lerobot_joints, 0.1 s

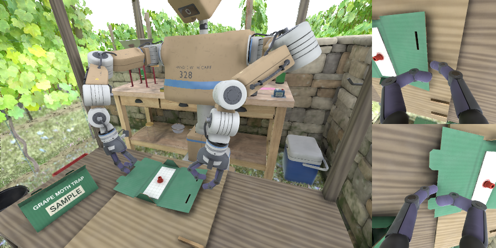R joints 91 18 -117 66 -58 20 51, 465 -183 31, -5 21 -98, -2 98 21, 0, tips 0 0 146, 0 11 108. L joints 98 14 -124 78 -48 17 71, 455 132 49, 1 -21 -98, -3 98 -21, 0, tips 0 0 147, 0 -11 108. Torso joints 545. Base. Camera 849 259 469, -82 -37 -43, -39 92 -6
{"right_j1.pos": 91.1, "right_j2.pos": 17.5, "right_j3.pos": -116.5, "right_j4.pos": 66.1, "right_j5.pos": -57.7, "right_j6.pos": 20.3, "right_j7.pos": 51.5, "right_grip.pos": 0, "right_thumb_x.pos": 0.0, "right_thumb_y.pos": -0.2, "right_thumb_z.pos": 145.9, "right_index_x.pos": 0.0, "right_index_y.pos": 11.2, "right_index_z.pos": 108.5, "left_j1.pos": 97.9, "left_j2.pos": 13.5, "left_j3.pos": -123.6, "left_j4.pos": 78.1, "left_j5.pos": -47.8, "left_j6.pos": 17.0, "left_j7.pos": 70.9, "left_grip.pos": 0, "left_thumb_x.pos": 0.0, "left_thumb_y.pos": 0.2, "left_thumb_z.pos": 146.6, "left_index_x.pos": 0.0, "left_index_y.pos": -11.3, "left_index_z.pos": 108.4, "t1.pos": 544.6, "forward.pos": 0.0, "left.pos": 0.0, "turn_left.pos": 0.0}

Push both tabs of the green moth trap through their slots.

{"right_j1.pos": 91.0, "right_j2.pos": 17.4, "right_j3.pos": -116.6, "right_j4.pos": 65.9, "right_j5.pos": -57.6, "right_j6.pos": 20.3, "right_j7.pos": 51.4, "right_grip.pos": 0, "right_thumb_x.pos": 0.0, "right_thumb_y.pos": 0.6, "right_thumb_z.pos": 145.4, "right_index_x.pos": 0.0, "right_index_y.pos": 11.7, "right_index_z.pos": 108.6, "left_j1.pos": 98.2, "left_j2.pos": 10.1, "left_j3.pos": -122.9, "left_j4.pos": 75.9, "left_j5.pos": -48.6, "left_j6.pos": 18.4, "left_j7.pos": 72.0, "left_grip.pos": 0, "left_thumb_x.pos": 0.0, "left_thumb_y.pos": -0.2, "left_thumb_z.pos": 146.0, "left_index_x.pos": 0.0, "left_index_y.pos": -11.7, "left_index_z.pos": 108.9, "t1.pos": 545.2, "forward.pos": 0.2, "left.pos": -0.1, "turn_left.pos": 0.0}
